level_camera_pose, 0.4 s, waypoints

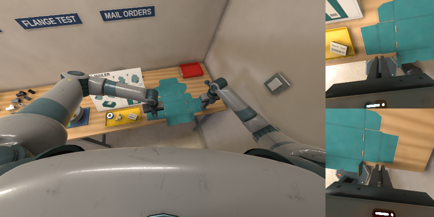R 315 749 397, -1 100 -1, 98 1 19, 9. L -59 749 321, 1 100 0, 98 -1 19, 9. Base. Head 1 63. Camera 832, 0 89 46, 100 0 0
R579687349499600499598501519009 L485687330501600500598499519009 B500500500 E500500

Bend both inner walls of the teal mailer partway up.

R593699369500600500598500519000 L465699342500600500598500519000
